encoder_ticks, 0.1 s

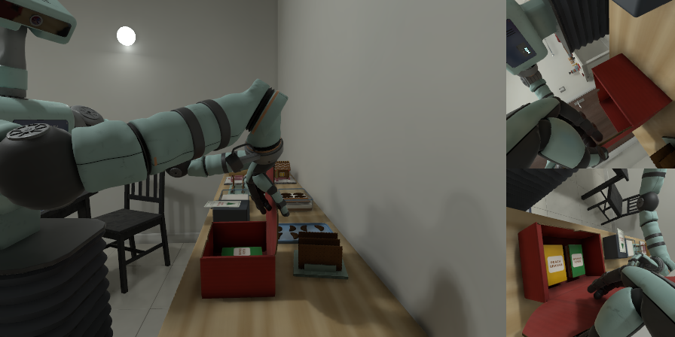R joints 77 45 -45 71 125 -95 -58, 613 -142 183, 43 1 -90, -39 90 -18, 66, tips 12 0 105, 18 79 106, 4 79 105. L joints 62 29 -11 47 148 -120 -118, 610 133 150, 45 -81 -38, 87 49 0, 7, tips 13 -28 105, 18 -47 105, 4 -47 106. Torso joints 237. Base. Camera 567 -706 347, 2 99 -15, 100 -2 -1
2921,2563,1533,2856,3473,968,1393,66,12,0,105,18,79,106,4,79,105,2749,2382,1918,2581,3736,678,702,7,13,-28,105,18,-47,105,4,-47,106,237,0,0,2048

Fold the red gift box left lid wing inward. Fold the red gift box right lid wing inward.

2889,2594,1546,2929,3426,1044,1458,66,12,0,105,18,79,106,4,79,105,2679,2392,1938,2710,3684,768,719,3,12,-28,105,18,-41,105,4,-46,105,237,0,0,2048
